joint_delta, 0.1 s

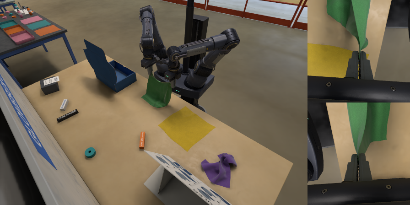R joints -43 18 -7 98 -14 77 -44, 368 -46 974, 0 0 -100, 100 -9 0, 2. L joints 29 16 60 100 -31 84 -56, 386 161 973, 0 0 -100, -100 8 0, 2. Torso joints 389. Base. Camera 1095 649 1675, -52 -49 -70, -64 77 -6

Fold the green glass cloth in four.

R493492505479502532504503 L499485505478514527489498 B500500500
